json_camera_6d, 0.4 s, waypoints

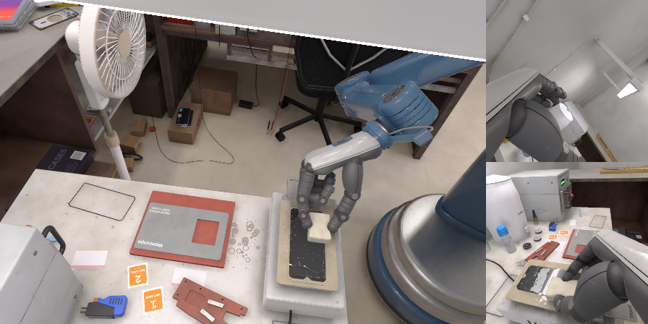R 159 120 699, -14 97 20, -99 -15 7, 14, tips 21 42 177, 21 93 179, 9 61 103, -14 57 92, -30 55 83. L 470 170 229, -78 -49 40, 63 -54 56, 136, tips 21 15 175, 30 -148 177, 6 -149 178, -18 -150 173, -40 -147 146. Camera 727, 5 -65 -76
{"right": {"position": [0.159, 0.120, 0.699], "rotation": [-0.100, 0.191, -0.977, -0.986, -0.153, 0.071], "gripper": 0.014, "thumb": [0.021, 0.042, 0.177], "index": [0.021, 0.093, 0.179], "middle": [0.009, 0.061, 0.103], "ring": [-0.014, 0.057, 0.092], "little": [-0.030, 0.055, 0.083]}, "left": {"position": [0.470, 0.170, 0.229], "rotation": [0.060, -0.687, -0.724, 0.627, -0.538, 0.563], "gripper": 0.136, "thumb": [0.021, 0.015, 0.175], "index": [0.030, -0.148, 0.177], "middle": [0.006, -0.149, 0.178], "ring": [-0.018, -0.150, 0.173], "little": [-0.040, -0.147, 0.146]}}

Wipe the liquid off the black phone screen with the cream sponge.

{"right": {"position": [0.152, 0.162, 0.663], "rotation": [-0.099, 0.189, -0.977, -0.985, -0.155, 0.070], "gripper": 0.010, "thumb": [0.021, 0.044, 0.177], "index": [0.021, 0.090, 0.178], "middle": [0.009, 0.062, 0.103], "ring": [-0.014, 0.058, 0.091], "little": [-0.030, 0.056, 0.082]}, "left": {"position": [0.469, 0.171, 0.229], "rotation": [0.062, -0.687, -0.724, 0.627, -0.538, 0.564], "gripper": 0.136, "thumb": [0.021, 0.015, 0.175], "index": [0.030, -0.148, 0.177], "middle": [0.006, -0.149, 0.178], "ring": [-0.018, -0.150, 0.173], "little": [-0.040, -0.147, 0.146]}}
